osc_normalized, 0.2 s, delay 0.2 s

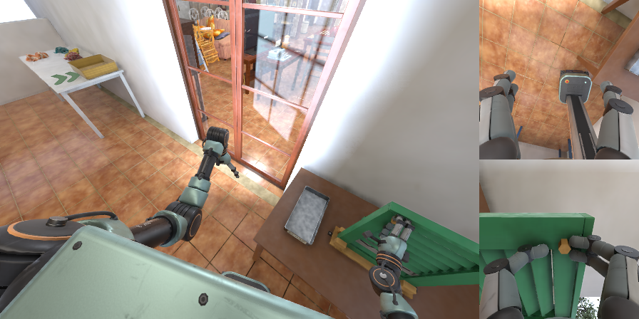R 491 -467 380, 93 -36 0, 2 5 100, 28, tips 0 -23 129, 12 22 130, -12 22 130. L 543 237 332, 0 0 -100, 0 -100 0, 126, tips 0 75 145, 12 -74 147, -12 -74 147. Base. Head 17 50. Camera 125 22 980, 62 19 -77, 29 -96 0

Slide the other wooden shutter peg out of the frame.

[0.000, 0.000, 0.000, 0.000, 0.000, 0.000, 0.69, 0.000, 0.025, -0.002, 0.000, -0.032, -0.002, 0.000, -0.033, -0.001, 0.000, 0.000, 0.000, 0.000, 0.000, 0.000, -1.00, 0.000, 0.000, 0.000, 0.000, 0.000, 0.000, 0.000, 0.000, 0.000, 0.000, 0.000, 0.000, 0.000, 0.000]
